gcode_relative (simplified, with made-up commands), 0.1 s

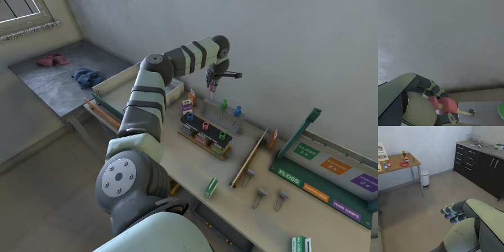R 468 -372 1325, 64 -26 -73, -57 -79 -21, 81, tips 13 -10 103, 18 89 104, 3 90 105, -11 90 102. L 537 560 1019, 0 0 -100, -48 -88 0, 24, tips 13 -20 104, 18 -57 105, 3 -57 105, -10 -52 102. Base. Head 58 50. Camera 95 67 1514, 34 54 -77, 85 -53 0

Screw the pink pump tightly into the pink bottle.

T2 G91 G1 X-11.6 Y-11.9 Z6.6 A0.0 B0.0 C0.0 S9.3
T2 M100 (thumb) -0.4 -0.9 -0.5
